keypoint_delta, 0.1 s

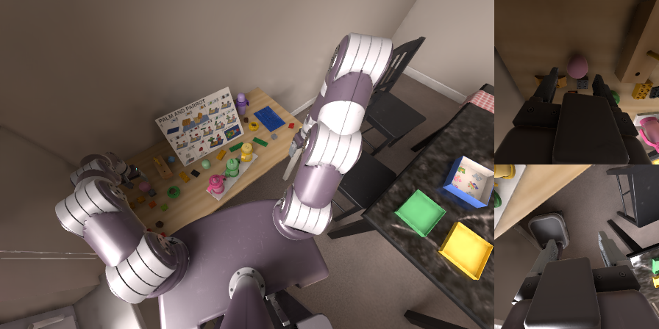R 241 688 429, 0 100 0, 95 0 32, 80. L -559 859 346, 1 100 -1, 88 0 47, 68. Base. Camera 937, 0 89 46, 100 0 0

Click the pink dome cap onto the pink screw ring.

R500500500 L501505501499500499499500499 B500500500
